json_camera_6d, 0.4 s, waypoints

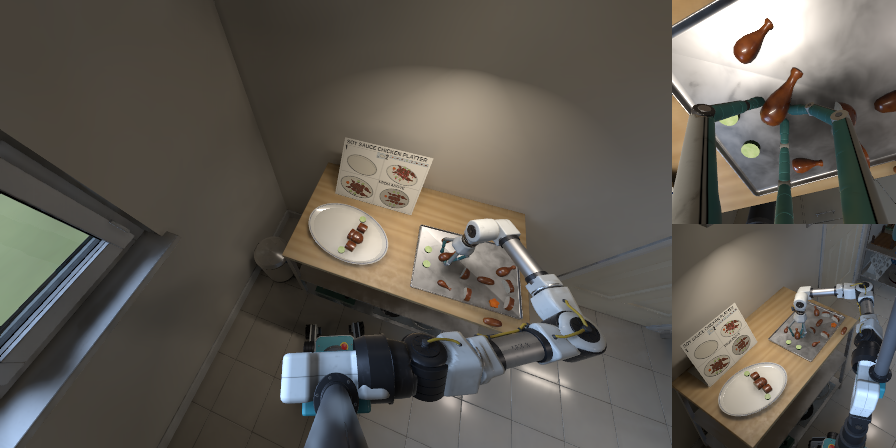R 513 163 1068, 1 49 87, 35 82 -46, 32, tips 0 -40 200, 11 7 199, -12 8 200. Base. Camera 1036, -1 -49 -87
{"arm": {"position": [0.513, 0.163, 1.068], "rotation": [0.937, -0.309, 0.163, 0.349, 0.818, -0.457], "gripper": 0.032, "thumb": [0.000, -0.040, 0.200], "index": [0.011, 0.007, 0.199], "middle": [-0.012, 0.008, 0.200]}, "base": [0.000, 0.000, 0.000]}

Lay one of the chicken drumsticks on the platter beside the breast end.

{"arm": {"position": [0.514, 0.159, 1.061], "rotation": [0.937, -0.309, 0.163, 0.349, 0.818, -0.457], "gripper": 0.018, "thumb": [0.000, -0.036, 0.199], "index": [0.012, 0.006, 0.199], "middle": [-0.009, 0.001, 0.198]}, "base": [0.000, 0.000, 0.000]}
